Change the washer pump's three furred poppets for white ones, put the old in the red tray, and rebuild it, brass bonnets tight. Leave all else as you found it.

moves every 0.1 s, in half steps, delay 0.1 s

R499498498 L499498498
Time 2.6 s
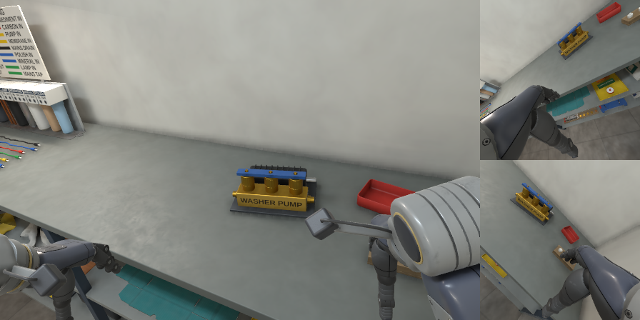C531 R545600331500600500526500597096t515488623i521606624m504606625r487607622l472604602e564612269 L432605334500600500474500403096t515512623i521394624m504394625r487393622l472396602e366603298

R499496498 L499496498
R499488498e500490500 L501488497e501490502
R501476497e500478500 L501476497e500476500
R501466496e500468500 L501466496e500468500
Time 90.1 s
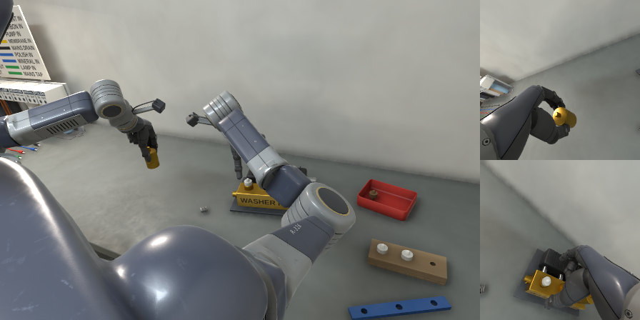C531 R495613438500600500538500592063t515494625i519601625m505544586r490540566l478539560e526589350 L426604450500600500504500400031t515475624i524430626m506429625r490457556l478459551e351563401

Rm500499494
Rm500500497
R498500496500498500500t500503501i500496501m500501497
R489498495502490504500t500511501i500489501 Lt502487497i499507498m500506498
R476498493502480510500t500511501i500488501
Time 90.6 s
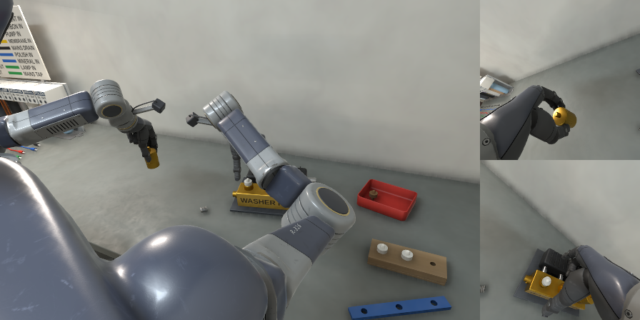C531 R495614438500600500538500593070t515489623i515604624m506543575r490540566l478539560e526589350 L426604450500600500504500400031t515475624i524430626m506429625r490457556l478459551e351563401

R462498491500476511500t500512500i500487500
R449500490500476511500t499510500i499487500 Lt501486497
R442502488500478511500t500511500i500487500e492506503 Lt501485496i499508498m500507498
R442506488500478511500t500512500i500488500
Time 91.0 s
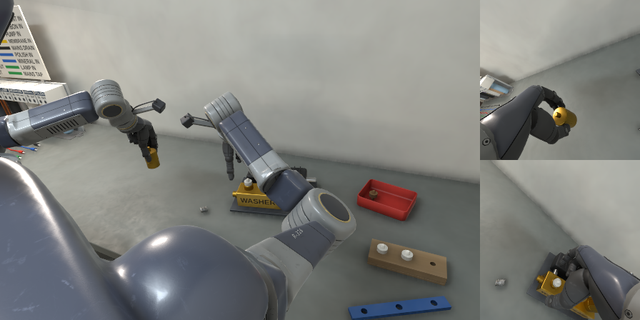C531 R486614437492600500522502598046t515504625i515586625m506544574r490540566l478539560e525591350 L426604450500600500504500400031t516475624i524430625m506429625r490457556l478459551e351563401

R447512491500476511500t500510500i500489500
R453518491502476513500t500510500i500495500
R460524492502478513500t500500499i500499500
R466528492503478511500t500502499i500494499m500500499r500500499l501500499
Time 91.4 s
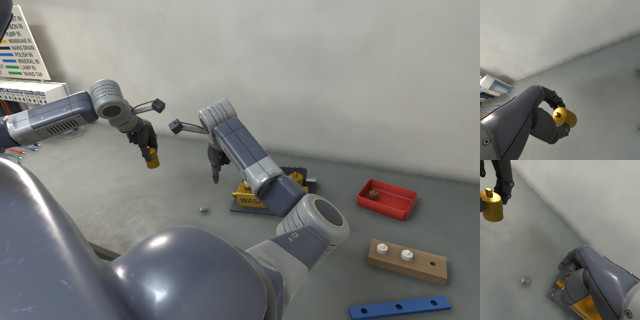C531 R474617435484599498504503600026t515518625i515573625m506544574r490540566l478539560e523595350 L426604450500600500504500400031t516475624i524430625m506429625r490457556l478459551e351563401

R470530494502478510500t500502500i500497500m501500500r500501500l501500500
R473532493500478511500t500504500i500499500m500500501
R473532493500476511500t500504500m500500501r500500501
R476532493502478510500i500496500m500500499r500500499
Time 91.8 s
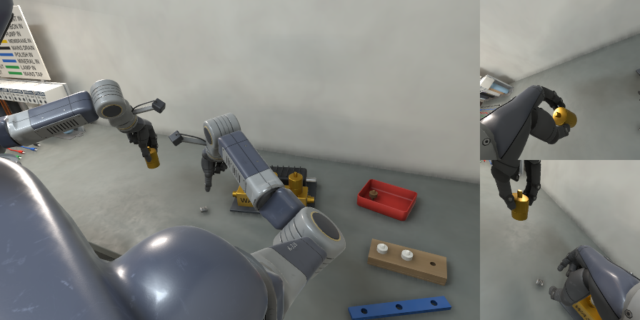C531 R466623435476597495486502599022t515520624i515570625m507543574r490541566l479539560e522600348 L426604450500600500504500400031t516475624i524430625m506429625r490457556l478459551e351563402

R480526495502488507500i499500500m500500499r499500500
R483520495t500503500i500497500
R491512495t500500501i500502500m500500501
R498506496500500500500
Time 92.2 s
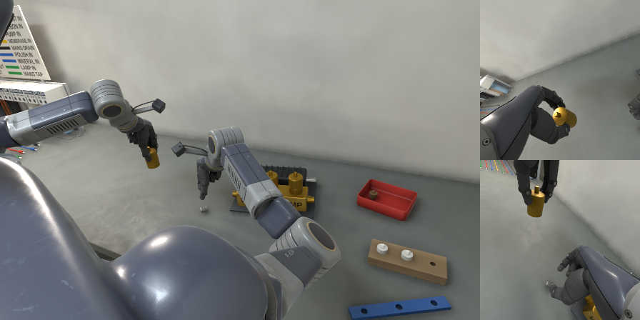C531 R461630434472596493476500597018t515523624i515569625m506543574r490540566l479539560e519604347 L426604450500600500504500400031t516475624i524430625m506429625r490457556l478459551e351563401

Rt500499500
R500498497r501500500
hold
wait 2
R503522497t500502500i500498500
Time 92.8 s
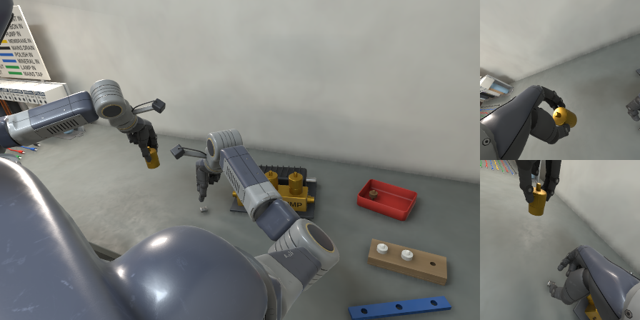C531 R461631434472596493476500597019t515523624i515571625m507543574r490540566l479539560e519604347 L426604450500600500504500400031t516475624i524430625m506429625r490457556l478459551e351563402

R504544498t500507499i500494499m500500498r500500499l500500499e498512493
R503552500t500502500i500499500m499500500r499500500l500499500
R503550500t500505499i500495499m500500499r500500499l500500499
R500542497t500498500i500501500m500500501r500500501l500500501
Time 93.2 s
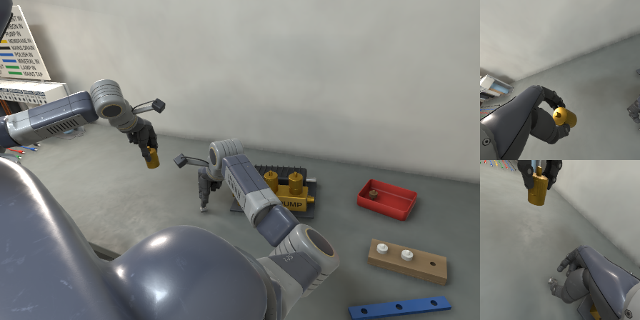C531 R461640434472596493476500597014t515527624i515568625m506543574r490540566l479539559e518608344 L426604450500600500504500400031t516475624i524430625m506429625r490457556l478459551e351563402

R501530496
R501514496
hold
Rt499503501i499497501l500500499
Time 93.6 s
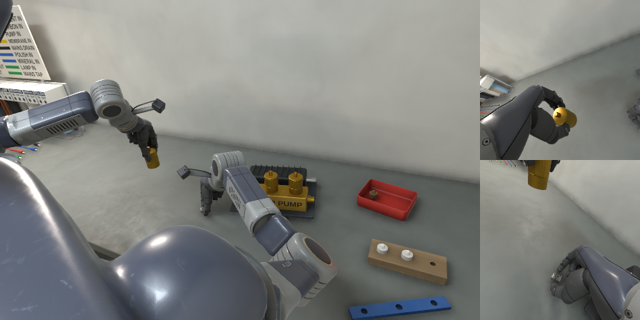C531 R461645434472596493476500597014t516526624i515568625m506543574r490540566l479539560e518609343 L426604450500600500504500400031t516475624i524430625m506429625r490457556l478459551e351563401

hold
Rt499504500i500496500
Rt500506500i501493500
R500504497i501493500
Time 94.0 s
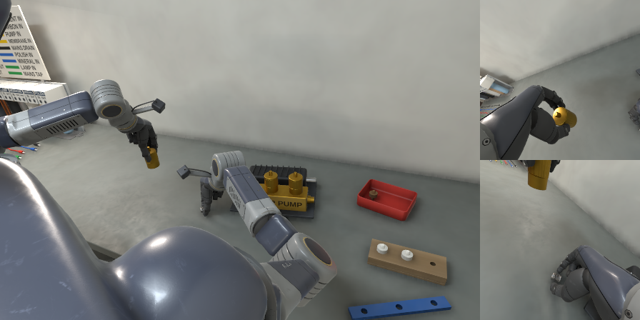C531 R461645434472596493476500597012t515527625i515566626m506543574r490540567l479539559e518609344 L426604450500600500504500400031t516475624i524430625m506429625r490457556l478459551e351563402

Rt499506500i500494500
Rt499507499i500493499
Rt500505499i501496499r500500499
Rt500509497i501492497m500500498r500500498l500500499
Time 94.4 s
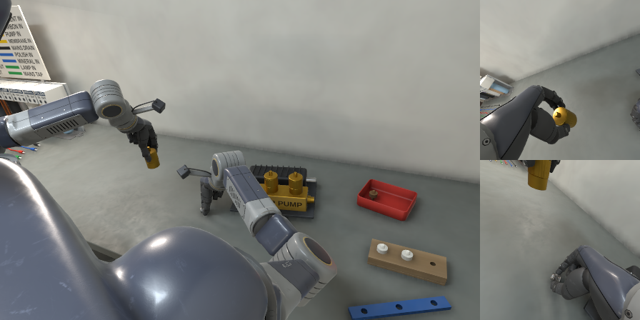C531 R461645434472596493476500597006t516530625i516559626m506543574r490540567l478539559e518609344 L426604450500600500504500400031t516475624i524430625m506429625r490457556l478459551e351563402

Rt500513496i502489496m500500497r500500497l501500497
Rt500514496i502489496m500500497r500500497
Ri502489496m500500497r500500497l501501497
Rm500500497r500500497
